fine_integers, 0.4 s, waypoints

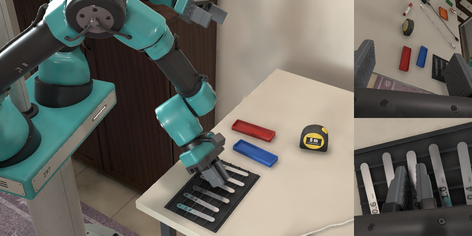R 604 -76 31, 66 -19 -72, -27 -96 0, 12. L 465 286 275, 93 -21 -29, -12 -94 32, 94. Camera 860 -926 873, -32 74 -59, 93 37 -3
60390,-7593,3102,27964,-3835,11174,1204,46522,28595,27495,22814,1300,16353,9400

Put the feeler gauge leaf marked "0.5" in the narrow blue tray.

62879,-970,6770,27873,-4071,11136,625,46507,28602,27502,22813,1300,16355,9400
